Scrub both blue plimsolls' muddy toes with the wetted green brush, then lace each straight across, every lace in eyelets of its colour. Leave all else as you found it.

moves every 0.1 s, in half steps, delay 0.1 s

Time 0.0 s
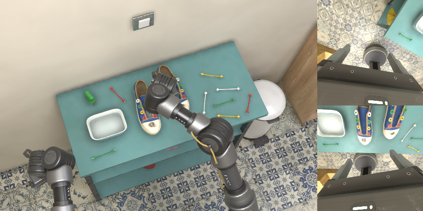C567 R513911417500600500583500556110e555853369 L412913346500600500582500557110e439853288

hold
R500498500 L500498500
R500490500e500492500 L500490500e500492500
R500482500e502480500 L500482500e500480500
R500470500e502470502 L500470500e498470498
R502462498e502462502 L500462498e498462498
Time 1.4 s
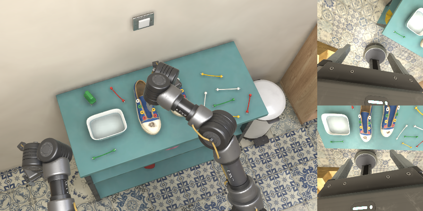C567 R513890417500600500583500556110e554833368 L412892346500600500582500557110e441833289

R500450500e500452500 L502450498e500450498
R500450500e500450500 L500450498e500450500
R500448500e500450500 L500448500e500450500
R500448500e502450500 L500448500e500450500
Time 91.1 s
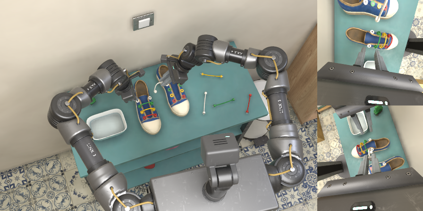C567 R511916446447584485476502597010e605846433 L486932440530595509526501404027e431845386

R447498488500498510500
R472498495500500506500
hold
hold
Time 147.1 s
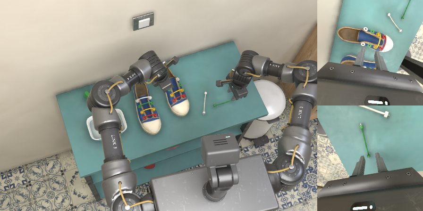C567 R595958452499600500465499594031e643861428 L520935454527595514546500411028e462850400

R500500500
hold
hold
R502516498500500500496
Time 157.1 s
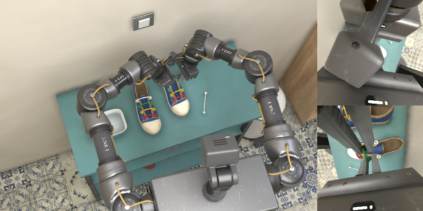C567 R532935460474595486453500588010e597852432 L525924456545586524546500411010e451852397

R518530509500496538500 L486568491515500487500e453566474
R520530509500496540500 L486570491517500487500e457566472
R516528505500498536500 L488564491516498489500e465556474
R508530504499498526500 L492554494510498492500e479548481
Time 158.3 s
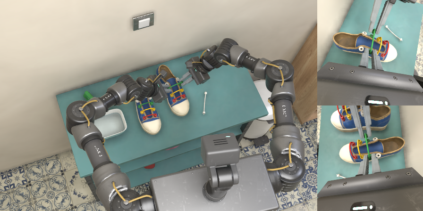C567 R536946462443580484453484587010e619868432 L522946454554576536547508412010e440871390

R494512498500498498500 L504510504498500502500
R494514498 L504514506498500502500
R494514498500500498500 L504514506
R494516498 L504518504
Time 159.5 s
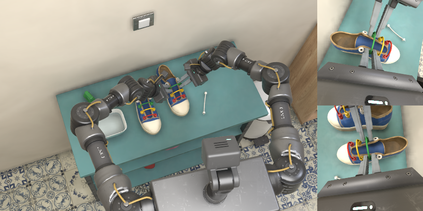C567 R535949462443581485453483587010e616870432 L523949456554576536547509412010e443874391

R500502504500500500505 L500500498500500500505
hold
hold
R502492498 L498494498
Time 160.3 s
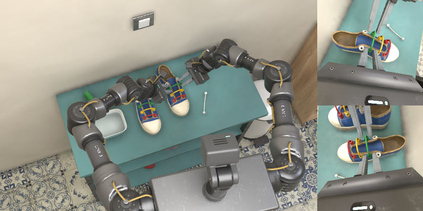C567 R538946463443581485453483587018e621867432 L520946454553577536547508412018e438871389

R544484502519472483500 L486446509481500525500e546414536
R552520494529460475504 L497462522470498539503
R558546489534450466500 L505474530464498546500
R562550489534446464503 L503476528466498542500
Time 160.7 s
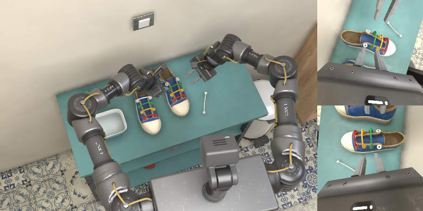C567 R545943464454588487438479576025e621861433 L517937455542587527546505412026e446858395

R561548485530442463500e466470506 L501480520475498533500
R557544483526442461503e458472504 L499484512483498523500
R551538486520446463500e454478504 L498492504
R545534488515452467500
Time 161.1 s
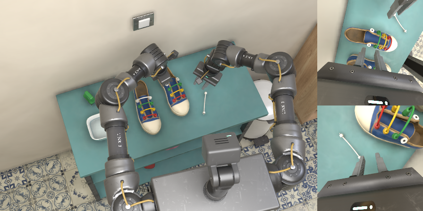C567 R557953461480598495411484543031e616855433 L518933460521597511547500412026e470848402

R536524492509464476500 L500500502500500502500
R526518495505476482500
R514510497504488490500
L500500498
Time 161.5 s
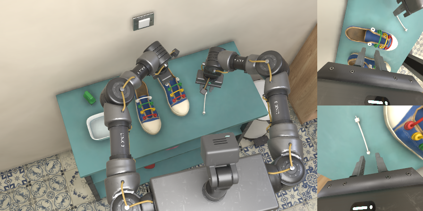C567 R565958460498600499401499517031e609853433 L518933460519598509547499412026e473848403

hold
hold
hold
R500516498500498500496
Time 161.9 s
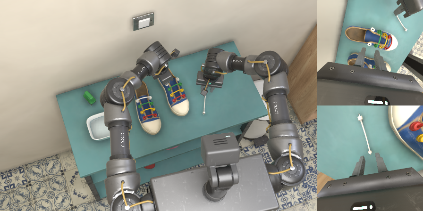C567 R565959460500600500401500515031e608854433 L518933460519598510547500412026e473848403

R500532498500498500493
R500540496498498500500
R500536500500498502500
R500530498
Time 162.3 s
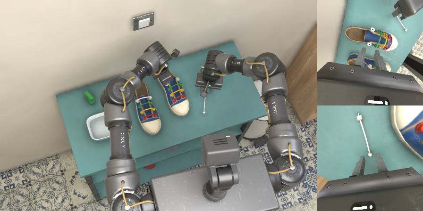C567 R565963459500600500401500514031e607857433 L518933460519598510547500412026e473848403

R500524500
R500514500500500500476
hold
hold
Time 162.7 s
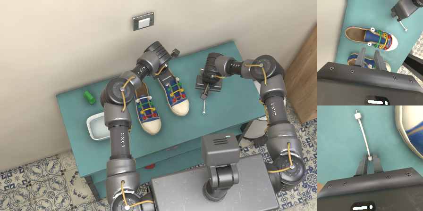C567 R565968459500600500401500513012e607861433 L518933460519598510547500412026e473848403

R500496498
R500480496
R498460492
R495434488500502500500
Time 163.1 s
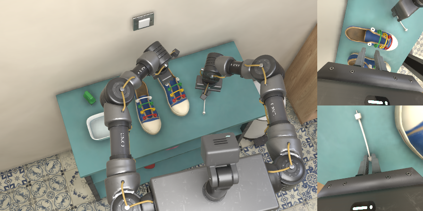C567 R565967459500600500401500513010e607860433 L518933460519598510547500412026e473848403

R491416486498504502500
R486400491494510506500e520430499
R478396495492516510500
R466392502489524515500
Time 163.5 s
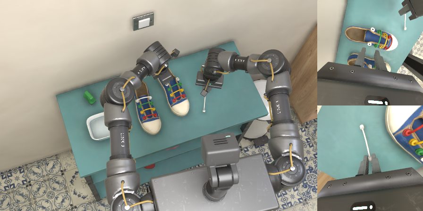C567 R563950457497600498402497518010e612846433 L518933460519598510547500412026e473848403

R460392508487530517500
R457392514485534519500
R455392514483536519500
R449396514479538521500
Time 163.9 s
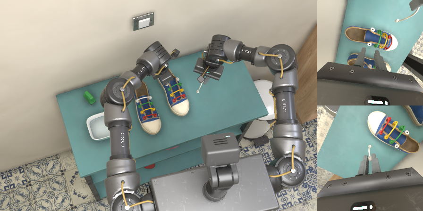C567 R557931458487599493407490535010e615839432 L518933460519598510547500412026e473848403

R445408517475540521500
R441434519473544521500
R437462521469546521500
R439492521467544522500
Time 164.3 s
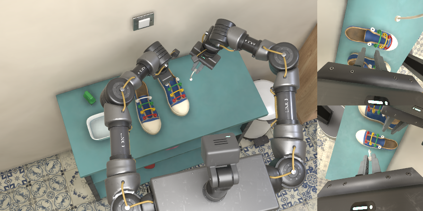C567 R545913462468593482424486564010e612837432 L518933460519598510547500412026e473848403

R441508521467542522500
R449518516469536517500
R457516514473530513500
R466512510478520509500
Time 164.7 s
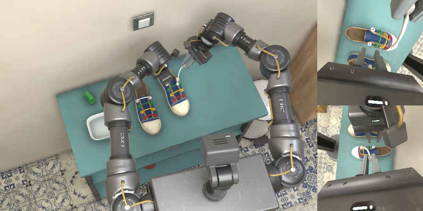C567 R535913465452584475443493582010e607844433 L518933460519598510547500412026e473848403

R476508507486514507500
hold
R496502502498504502500
hold
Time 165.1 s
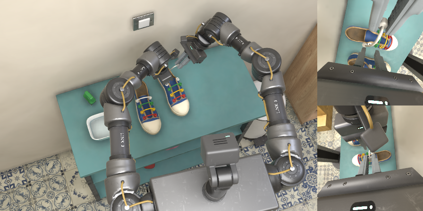C567 R530915467446579471453500588010e603849433 L517933460519598510547500412026e473848403

R500500500500500500500
R500498500
hold
hold
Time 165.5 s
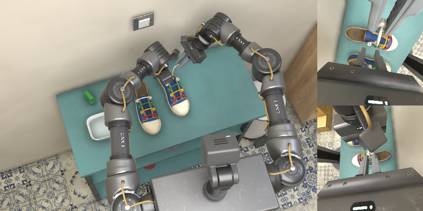C567 R530915467445579471453500588010e602849433 L518933460519598510547500412026e473848403

hold
hold
hold
hold
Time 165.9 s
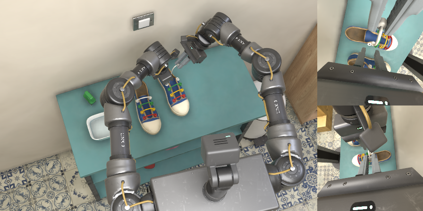C567 R530915467445579471453500588010e602849433 L518933460519598510547500412026e473848403

hold
hold
hold
hold
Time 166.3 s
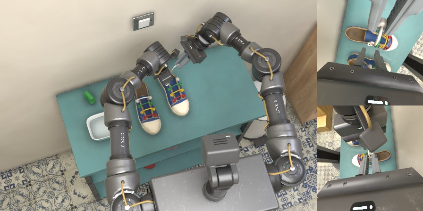C567 R530915467445579471453500588010e602849433 L518933460519598510547500412026e473848403

L502500500
L512500505498500498500
L523500513498500496496
L529498515496500496500
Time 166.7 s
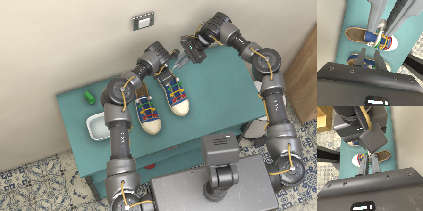C567 R530915467445579471453500588010e602849433 L519933461519598509547499412026e476848403

L527498513498500496500
L518498507
L506500504
hold
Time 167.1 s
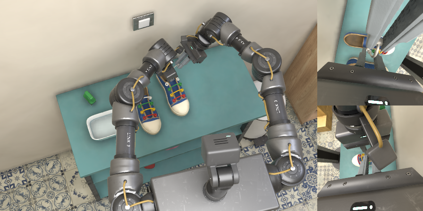C567 R530915467445579471453500588010e602849433 L523933463521597507547496412022e481849403

hold
hold
L500500500500500500478
hold
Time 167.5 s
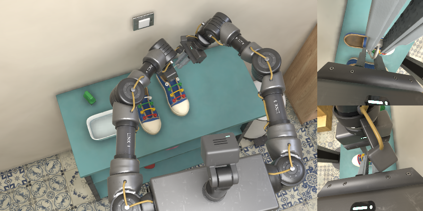C567 R530915467445579471453500588010e602849433 L523933463522597508547497412022e482849403

hold
hold
R500508498 L500496500502500496500
R500522498498500504500 L500486498506500492500
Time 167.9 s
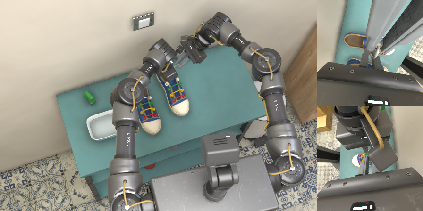C567 R530915467445579471453500588010e602849433 L523933463522597508547496412010e482849403

R500536498496500506500 L498474498509500486500
R500544500494500508500 L496464498513500479500
R500546500494500508500 L496458500515500477500
R498546500494500510500 L498458498517498475500
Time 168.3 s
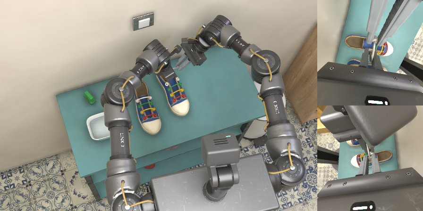C567 R530921467443576469453500588010e602853433 L523929463529595513547498412010e471848402

R500544498496500508500 L500462498515498479500
R502538498496500506500 L500470498511500483500
R500526498498500504510 L500480500508500490500
R500514500
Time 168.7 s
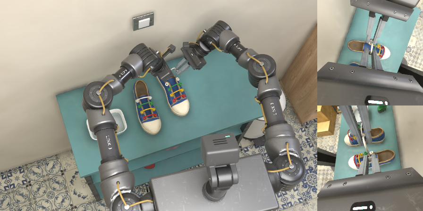C567 R530929466439572467453500588010e601860433 L523921463542588523547500412010e456849399

hold
hold
hold
hold
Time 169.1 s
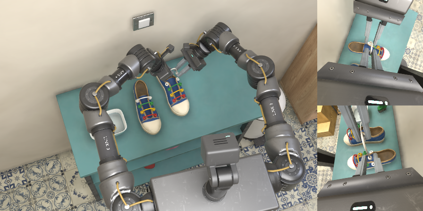C567 R530931466438571467453500588020e601862433 L523920463544587524548500412010e454850398

R502500500502500496500
R504500502506500490500
R506502504511500479503
R508502504515500473500
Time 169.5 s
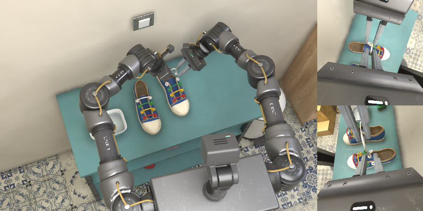C567 R530931467440573468453500588020e601861433 L523920463544587524547500412010e454850398

R510504504517500469505
R510502506517500467500
R512502505517500467500
R512502507519500467500
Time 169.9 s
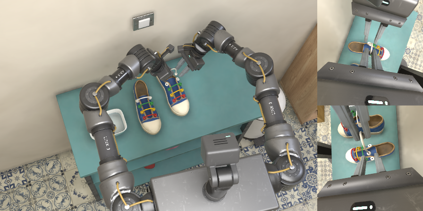C567 R532932468455586476453500588025e597855432 L523920463544587524547500412010e454850398

R510502506517500469503
R508500504513500475500
R504500502507500484500
hold
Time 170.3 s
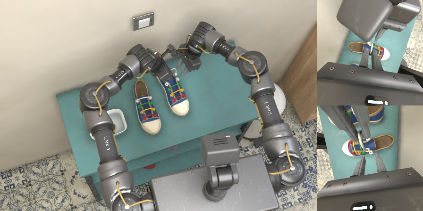C567 R534932469473595486453500588028e591850431 L523920463544587524547500412010e454850398

hold
hold
hold
R488500491500500500496
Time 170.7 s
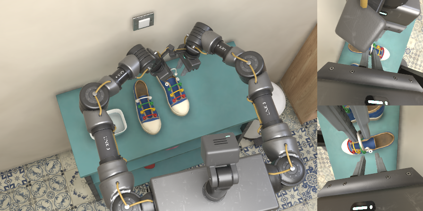C567 R534932469477596487453500588028e589850431 L523920463544587524547500412010e454850398

R477498483502500500494
R471498479
R475498483e492494498
R483500489e492492494
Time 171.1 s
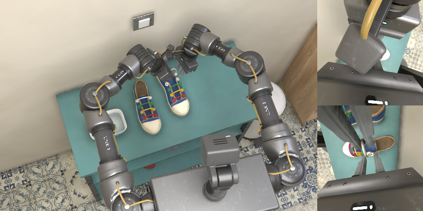C567 R531932467477596488453500588022e589850431 L523920463544587524547500412010e454850398

Re496494496
hold
hold
hold
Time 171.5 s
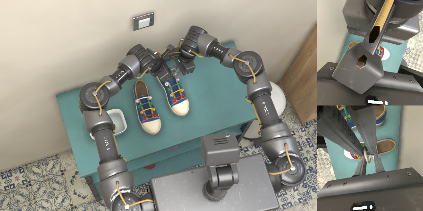C567 R529932465477596488453500588022e588849431 L523920463544587524547500412010e454849398

R500498500500500500478
hold
hold
hold
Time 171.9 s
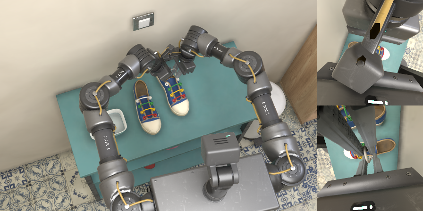C567 R529932465477596488453500588011e587849431 L523920463544587524547500412010e454849398

R502502500500500502500 L500502498
R504508502498498510500 L498516496506502496500
R510516504495498520500 L494534494510502494500
R514522507491498532500 L488552491516502489500
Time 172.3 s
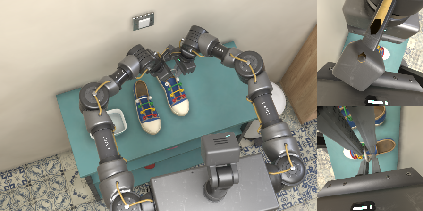C567 R529933465475596488453499588010e589849431 L523921462544586525547501412010e453850398

R518526509492498538500 L486560491518502489500
R520528509492496540500 L485564489520502489500
R518526509492496540500 L487560489520502489500e455560472
R518526507492498540500 L487558489518502489500e463552476
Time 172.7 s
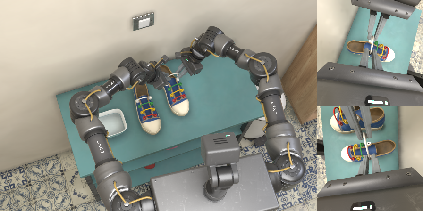C567 R532938467451585481452492587010e607861433 L520934460551579534546509412010e442864392

R514524507494500536500 L490550494514502491500e475548479
R506526506495500526500 L498540500510500496500e489536486
R498524502 L504530502e504528496
R496518498500500504500 L502516502502500500500
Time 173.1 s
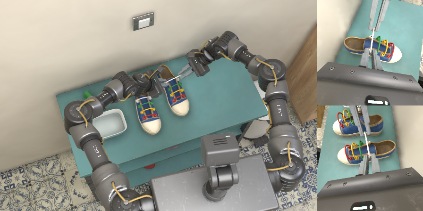C567 R535942468435573477453486587010e613869432 L519942459555574540546514412010e439871390

R498506498500500502500 L500506502
L500500500
hold
hold
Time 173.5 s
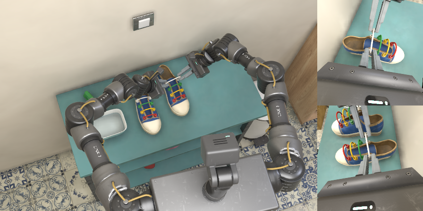C567 R534945468433571477454485587010e612871432 L519944460555573541546515412010e439873390

R496506500502500496500 L502506502498498502500
R494510498502498494500 L502510504
R492512496 L504514504500498502500
R492512496 L504514506
